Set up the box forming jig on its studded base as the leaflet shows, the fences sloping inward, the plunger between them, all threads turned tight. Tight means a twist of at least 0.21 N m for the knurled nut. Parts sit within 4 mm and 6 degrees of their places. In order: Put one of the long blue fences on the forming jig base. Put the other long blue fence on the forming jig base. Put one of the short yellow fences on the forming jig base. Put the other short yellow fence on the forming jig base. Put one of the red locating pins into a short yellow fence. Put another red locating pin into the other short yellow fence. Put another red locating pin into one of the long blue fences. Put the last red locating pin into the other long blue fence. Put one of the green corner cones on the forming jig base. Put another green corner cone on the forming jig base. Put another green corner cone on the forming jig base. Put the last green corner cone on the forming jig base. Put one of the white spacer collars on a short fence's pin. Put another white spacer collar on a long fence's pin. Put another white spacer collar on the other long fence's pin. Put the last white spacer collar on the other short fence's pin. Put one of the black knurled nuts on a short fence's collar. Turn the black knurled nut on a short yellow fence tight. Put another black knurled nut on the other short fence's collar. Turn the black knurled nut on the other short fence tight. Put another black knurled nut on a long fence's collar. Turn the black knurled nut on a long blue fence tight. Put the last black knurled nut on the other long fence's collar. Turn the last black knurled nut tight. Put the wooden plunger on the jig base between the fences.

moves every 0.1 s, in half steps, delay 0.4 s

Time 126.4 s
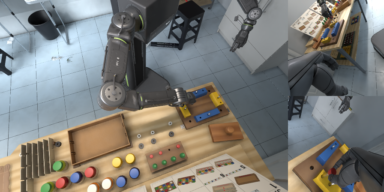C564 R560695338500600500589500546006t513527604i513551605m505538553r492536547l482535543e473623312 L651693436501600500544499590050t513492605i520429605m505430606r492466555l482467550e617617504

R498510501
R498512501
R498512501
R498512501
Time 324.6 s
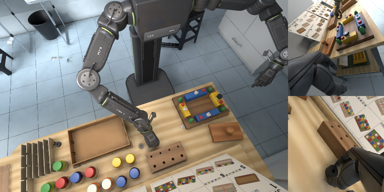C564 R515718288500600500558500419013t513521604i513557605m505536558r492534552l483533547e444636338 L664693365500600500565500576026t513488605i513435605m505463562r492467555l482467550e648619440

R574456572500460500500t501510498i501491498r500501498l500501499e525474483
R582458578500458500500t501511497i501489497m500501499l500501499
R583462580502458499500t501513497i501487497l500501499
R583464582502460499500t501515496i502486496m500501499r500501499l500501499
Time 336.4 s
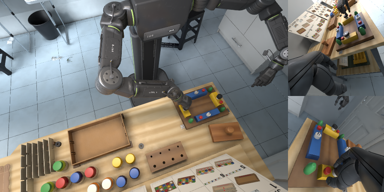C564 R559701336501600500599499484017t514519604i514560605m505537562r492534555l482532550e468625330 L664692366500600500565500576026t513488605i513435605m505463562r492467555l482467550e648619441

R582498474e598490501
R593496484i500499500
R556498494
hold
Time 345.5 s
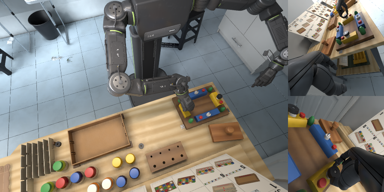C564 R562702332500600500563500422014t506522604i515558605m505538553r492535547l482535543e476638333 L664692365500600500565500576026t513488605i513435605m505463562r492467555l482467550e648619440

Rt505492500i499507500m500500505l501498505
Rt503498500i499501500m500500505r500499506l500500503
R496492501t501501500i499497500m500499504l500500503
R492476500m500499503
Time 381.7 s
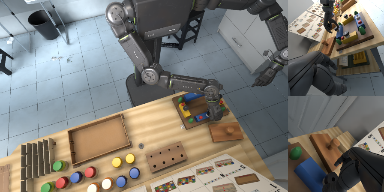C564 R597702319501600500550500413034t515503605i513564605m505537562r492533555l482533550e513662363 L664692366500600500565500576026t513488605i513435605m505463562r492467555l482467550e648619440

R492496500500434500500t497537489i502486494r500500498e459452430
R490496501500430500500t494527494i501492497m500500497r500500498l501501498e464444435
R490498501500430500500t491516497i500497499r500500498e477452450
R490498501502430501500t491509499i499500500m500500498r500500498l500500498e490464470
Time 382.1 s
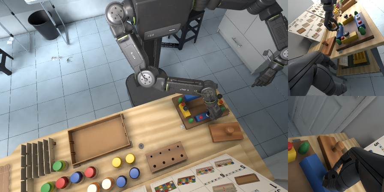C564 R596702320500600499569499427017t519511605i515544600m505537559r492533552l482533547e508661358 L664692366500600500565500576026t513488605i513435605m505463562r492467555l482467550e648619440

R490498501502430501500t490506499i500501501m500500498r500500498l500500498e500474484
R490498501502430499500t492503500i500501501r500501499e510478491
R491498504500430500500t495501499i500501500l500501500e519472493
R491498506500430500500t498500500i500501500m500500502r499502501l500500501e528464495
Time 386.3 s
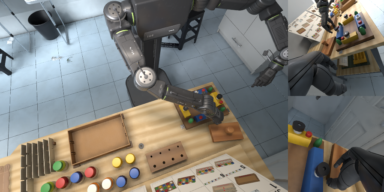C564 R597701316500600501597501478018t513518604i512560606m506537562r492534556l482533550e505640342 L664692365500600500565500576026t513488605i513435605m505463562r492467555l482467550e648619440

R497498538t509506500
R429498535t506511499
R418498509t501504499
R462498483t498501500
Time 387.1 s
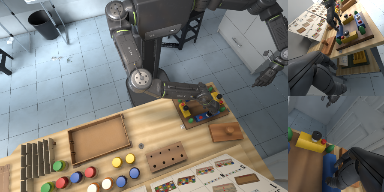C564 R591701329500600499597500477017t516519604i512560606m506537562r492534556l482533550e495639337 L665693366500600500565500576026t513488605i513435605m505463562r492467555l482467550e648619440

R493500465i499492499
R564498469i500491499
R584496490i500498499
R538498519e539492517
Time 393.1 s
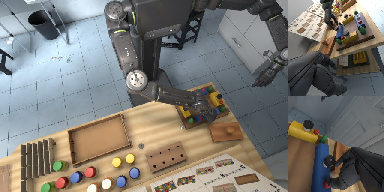C564 R588701318500600500597500477018t513518605i512561605m506537562r492534556l482533550e494639337 L664692365500600500565500576026t513488605i513435605m505463562r492467555l482467550e648619440

R531498539t504502500e530512521
R538498536t506504500e536520528
R501498529t508509500e495518505
R456498520t509515499e447510481
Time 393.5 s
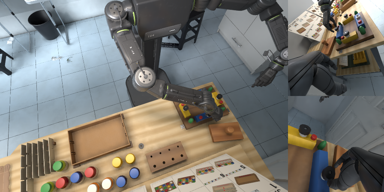C564 R596701321500600500597500477020t509516605i512560606m506537562r492534556l482533550e501639339 L665693365500600500565500576026t513488605i513435605m505463562r492467555l482467550e648619440

R441500497t502507499
R459498478t499500500
R478498464t497498500
R480498462
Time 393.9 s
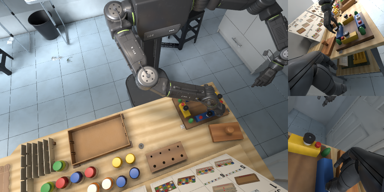C564 R600701327500600500597500478022t512514605i513560605m506537562r492534556l482533550e505641342 L664692366500600500565500576026t513488605i513435605m505463562r492467555l482467550e648619440

R463500462t499499500
R454500465i499494499
R485500475i500491499
R526498487i500492499
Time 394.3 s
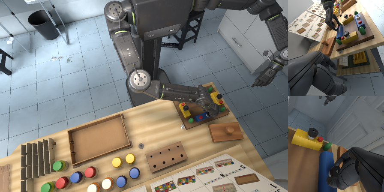C564 R593701325500600500598500478018t514519604i513564606m506537562r492534556l482533550e497641339 L664692366500600500565500576026t513488605i513435605m505463562r492467555l482467550e648619440

R545498513i500498500
R534500537i500501500
R515500535
R501500520
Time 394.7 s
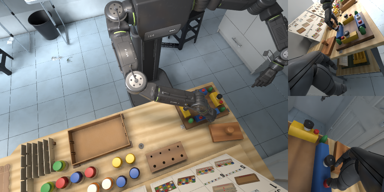C564 R587701318500600500597500478018t513518604i513561605m506537562r492534556l482533550e493641337 L664692365500600500565500576026t513488605i513435605m505463562r492467555l482467550e648619440

hold
hold
hold
Rt500502500i500501500
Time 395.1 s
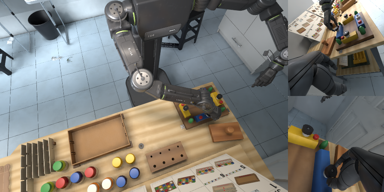C564 R594702322500600500597500478018t513518604i513560605m506537562r492534556l482533550e499641340 L665693366500600500565500576026t513488605i513435605m505463562r492467555l482467550e648619440

R496500501t500505500
hold
R498500501t500501500
Rt501516495i502484496m500500499r500500498l500500499
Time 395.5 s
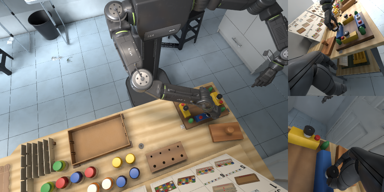C564 R594702323500600500597500477018t513518604i513560605m506537562r492534556l482533550e499642340 L664692365500600500565500576026t513488605i513435605m505463562r492467555l482467550e648619440

R499500502500502500500t503526490i504474491m500500497l500500498
R499498502499516498500t502521493i503481494r500500497e502496499
R499498502499532498500t502524491i503477492m500500497l500500498
R499498502500542500500t502528488i503473489m500500497r500500498l501500498
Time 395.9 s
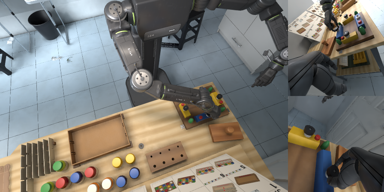C564 R594702323500600500597500477016t513521605i513562605m506537562r492534556l482533550e499642340 L664692366500600500565500576026t513488605i513435605m505463562r492467555l482467550e648619440

R499498502500546500500t504532485i504470486r500500498
R498498501500548500500t506536482i505466483m500500497r500500498l500500498
R498498501499546498500t508539478i505463479r500500498
R498498501499542498500t510539478m500500498r500500498l500500498
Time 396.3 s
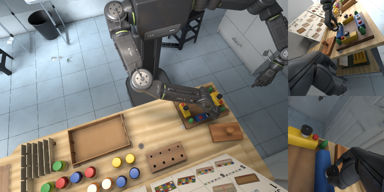C564 R594702322500600500595500469012t513523604i514558604m506537559r492534553l482533547e499641340 L664692365500600500565500576026t513488605i513435605m505463562r492467555l482467550e648619440

R498498499498538501500t512540476i506463478m500500498r500500498
R498498499498536501500m500500498r500501498l500501499
R498498499498534501500e521500509
R498498499500534500500t515540476m500501499l500501499
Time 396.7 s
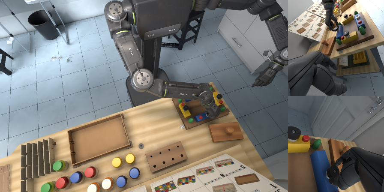C564 R594702323500600500583500444011t508524604i514557604m506537556r492533551l482534545e500643341 L665692366500600500565500576026t513488605i513435605m505463562r492467555l482467550e648619440

R495498497500532500500
R495498497500526500500t517540476i505463479r500501499
R495498497500520500500
R495498497499516502500
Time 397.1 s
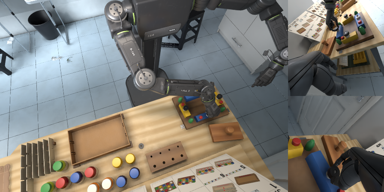C564 R594702323501600500568499427010t505525603i515556604m506537553r492534548l482534544e503645343 L664692366500600500565500576026t513488605i513435605m505463562r492467555l482467550e648619440

R496498499501514502500t518540475r499501499
R496498499500512500500
R496498499500512500500
R496498499498512501500
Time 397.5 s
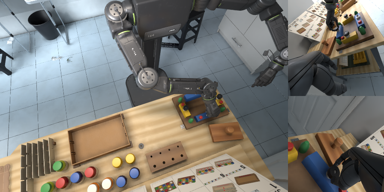C564 R594702323501600500555500417010t506525603i515556604m506538553r492535547l482535543e505645344 L664692366500600500565500576026t513488605i513435605m505463562r492467555l482467550e648619440

R498498499500512500500t518540475i506463479
R498498499500512500500
R498498499500512500500
R498498499501512502500
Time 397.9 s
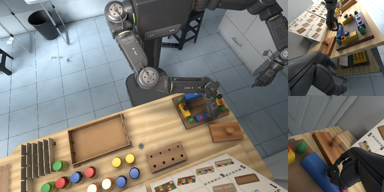C564 R594702323501600500549500413010t507525603i515557604m506538553r491536547l482535543e506646345 L664692365500600500565500576026t513488605i513435605m505463562r492467555l482467550e648619440

R498498501500512500500t517541474i507464480
R498498501500512500500
R498498501500512500500
R498498501500514500500
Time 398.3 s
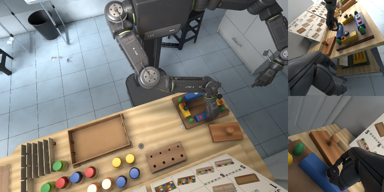C564 R594702323501600500543500410011t509524603i514557604m506538553r491536547l482535543e508646346 L664692366500600500565500576026t513488605i513435605m505463562r492467555l482467550e648619440

R498498501500514500500
R498498501500500500500
R498498501500494500500
hold
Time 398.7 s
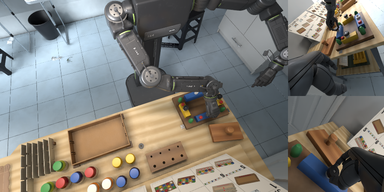C564 R594702323501600500537500407011t509524604i514557604m506538553r491536547l482535543e509646347 L664692365500600500565500576026t513488605i513435605m505463562r492467555l482467550e648619440

hold
hold
Rt515538479i505468484
Rt507517495i501486496
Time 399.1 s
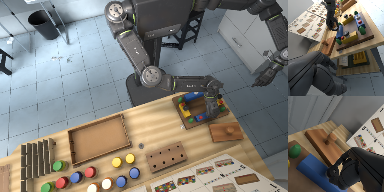C564 R594702323500600500535500406011t509524604i514557604m506538553r491536547l482535543e509646347 L664692365500600500565500576026t513488605i513435605m505463562r492467555l482467550e648619440

Rt500499500i500501500
hold
Rt502499500i500502500
Rt502499500i500502500
Rt502497499i500504500
Rt503490500i499509501m500499504r500500501l501498502
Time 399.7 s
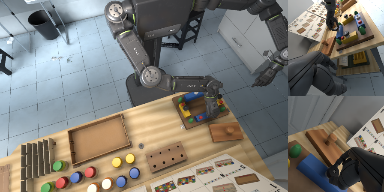C564 R594702323501600500536500407013t508522604i514557604m506538553r491536547l482535543e509646347 L664692365500600500565500576026t513488605i513435605m505463562r492467555l482467550e648619440

Rt503492501i499507501m500498506r500498505l500498505
Rt502495501m500499506r500499504l500499503
Ri499499500m500500505r501498504l500500502
Rt501501500m500500504r501498503l501500501
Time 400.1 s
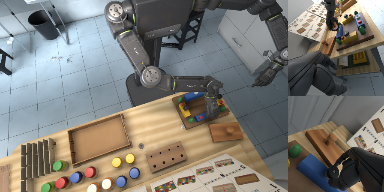C564 R594702323500600500535500406017t509520604i514560604m506538553r491536547l482535543e509646347 L664692365500600500565500576026t513488605i513435605m505463562r492467555l482467550e648619440

Rr500499503
Rl500500501
Rl500500501
Rr500501501l500500501
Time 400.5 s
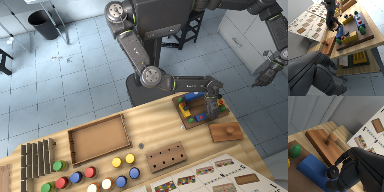C564 R594702323500600500535500406027t512512604i513567605m506536560r491534551l482533547e510646347 L664692365500600500565500576026t513488605i513435605m505463562r492467555l482467550e648619440

Rl500500501
R494484502l500500501
R489468499500498500500r500500501l500500501e494480483
R465464486500494500500l501500501e466468463
R433474472500490500500e432474452
R405488461500484500500e402486449
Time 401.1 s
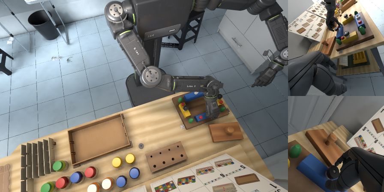C564 R594702323500600500535500406026t513513604i512566605m506536562r492534555l482533549e509646347 L664692365500600500565500576026t513488605i513435605m505463562r492467555l482467550e648619440

R387502455500482500500e383492454
R380508451500480500500e376492462
R380512451502480499500
R380512451502482501500
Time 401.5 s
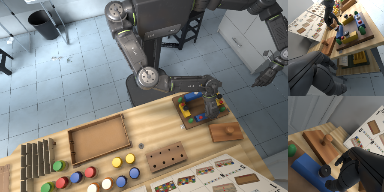C564 R589697321501600500538499408026t513513604i512566605m506536562r492534556l482533550e503642342 L665692366500600500565500576026t513488605i513435605m505463562r492467555l482467550e648619440

R378514451501482502500
R377514449501482502500
R380514451500482500500
R380514451500482500500
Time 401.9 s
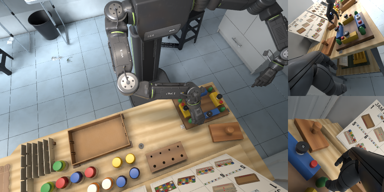C564 R569698312501600499549499413026t513513604i512566605m506536562r492534556l482533550e482641335 L664692365500600500565500576026t513488605i513435605m505463562r492467555l482467550e648619440

R380514451500482500500
R380514451500482500500
R382512450500484500500
R382512450500484500500e432468518
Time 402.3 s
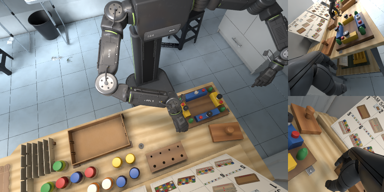C564 R548701303500600500558500419026t513513604i512566605m506536562r492534556l482533550e460639334 L664692365500600500565500576026t513488605i513435605m505463562r492467555l482467550e648619440

R382512450500484500500
R387512453500484500500
R394512457500484500500
R412508465500488500500
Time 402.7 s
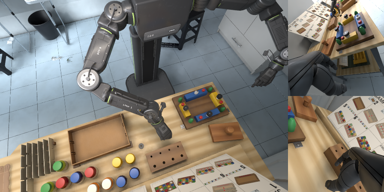C564 R527704294500600500567500426026t513513604i512566605m506536562r492534556l482533550e444636338 L664692365500600500565500576026t513488605i513435605m505463562r492467555l482467550e648619440

R433506472500490500500
R459504484
hold
hold
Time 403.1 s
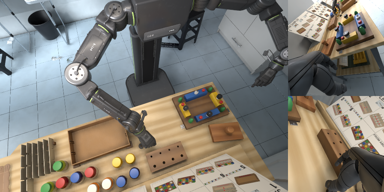C564 R506706285500600500574500433026t513513604i512566605m506536562r492534556l482533550e434631341 L664692365500600500565500576026t513488605i513435605m505463562r492467555l482467550e648619440

hold
hold
hold
hold
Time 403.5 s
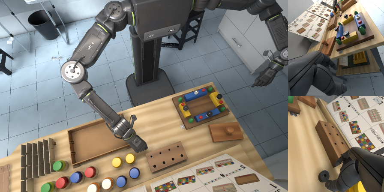C564 R497707282500600500577500436026t513513604i512566605m506536562r492534556l482533550e431630342 L664692365500600500565500576026t513488605i513435605m505463562r492467555l482467550e648619440

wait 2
R501514504
R503528503
R502542501
R500546500
R499544502
R499534502
